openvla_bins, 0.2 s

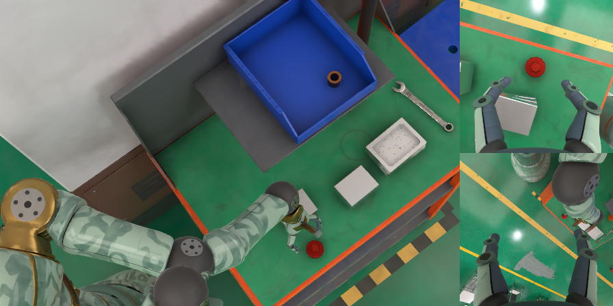R -43 226 964, 10 32 94, 16 -94 31, 83, tips 0 -50 96, 0 49 97. L 164 179 1393, 38 54 75, -67 72 -17, 59, tips 0 35 96, 0 -35 97. Camera 1460, -10 -32 -94

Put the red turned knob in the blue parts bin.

128 128 128 128 128 128 255 128 128 128 128 128 128 129 129 130 128 128 128 177 128 126 128 128 130 128
